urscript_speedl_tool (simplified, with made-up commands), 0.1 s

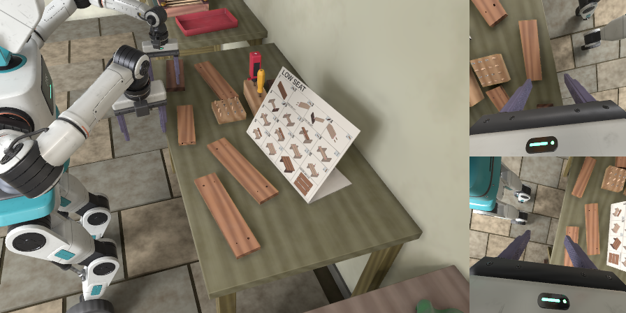R -246 672 787, -9 97 25, 94 -1 35, 90. L -273 827 1267, 1 100 -6, -98 -1 -21, 86. Base. Camera 998, 0 70 71, 100 0 0

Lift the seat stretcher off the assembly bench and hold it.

right: speedl(in_tool([0.000, 0.000, 0.000, 0.00, 0.00, 0.00]), a=5)
right: rq_move(76)
left: speedl(in_tool([0.125, -0.089, 0.160, 0.06, -0.10, 0.17]), a=5)
left: rq_move(84)
set_base([0.000, 0.000, 0.00])
